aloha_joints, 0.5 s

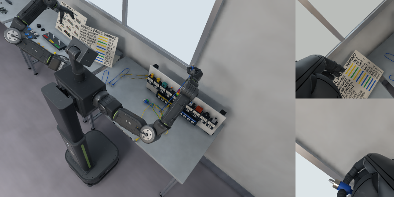R joints 1 94 48 85 114 -64 78, 458 -461 692, 55 83 -13, 81 -56 -18, 3, tips 15 28 90, 15 48 92, 5 38 53, -9 36 47, -18 35 43. L joints 48 132 -14 105 130 -81 2, 289 443 588, 0 0 -100, -100 0 0, 81, tips 13 10 103, 18 -89 104, 3 -90 105, -11 -90 102, -24 -88 86. Torso joints 797. Base. Camera -333 -715 1390, 52 32 -79, 65 -75 13
[0.833, 2.299, -0.242, 1.825, 2.269, -1.411, 0.034, 1.00, 0.013, 0.010, 0.103, 0.018, -0.089, 0.104, 0.003, -0.090, 0.105, -0.011, -0.090, 0.102, -0.024, -0.088, 0.086, 0.011, 1.645, 0.839, 1.492, 1.997, -1.112, 1.367, 0.03, 0.015, 0.028, 0.090, 0.015, 0.048, 0.092, 0.005, 0.038, 0.053, -0.009, 0.036, 0.047, -0.018, 0.035, 0.043, 0.797, 0.000, 0.000, 0.000]

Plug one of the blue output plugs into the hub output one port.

[0.833, 2.299, -0.243, 1.825, 2.269, -1.411, 0.034, 1.00, 0.013, 0.010, 0.103, 0.018, -0.089, 0.104, 0.003, -0.090, 0.105, -0.011, -0.090, 0.102, -0.024, -0.088, 0.086, 0.043, 1.625, 0.828, 1.316, 1.913, -1.209, 1.248, 0.00, 0.017, 0.040, 0.084, 0.018, 0.036, 0.085, 0.005, 0.038, 0.053, -0.009, 0.036, 0.047, -0.018, 0.035, 0.043, 0.797, 0.000, 0.000, 0.000]
